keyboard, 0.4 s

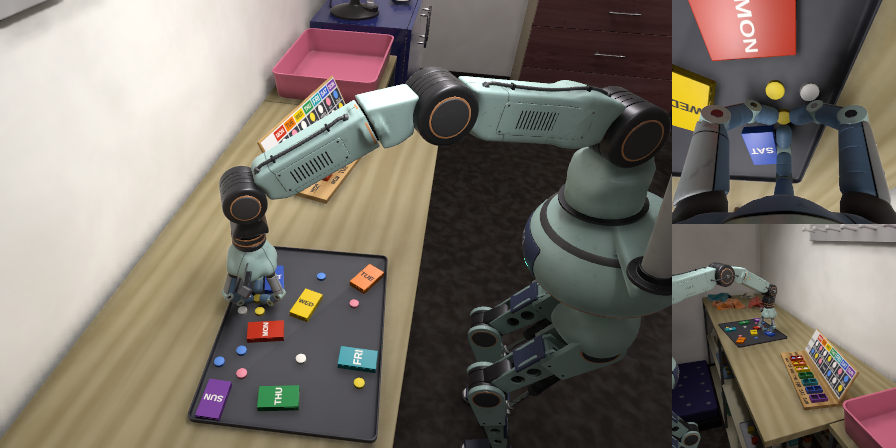R -152 733 649, 0 100 0, -87 0 49, 14, tips 0 -15 132, 13 8 133, -13 7 132. Base. Camera 741, 0 64 77, 100 0 0

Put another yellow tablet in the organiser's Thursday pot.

> x4 thumb 0 1 0 index -2 -2 0 middle 2 -2 -1
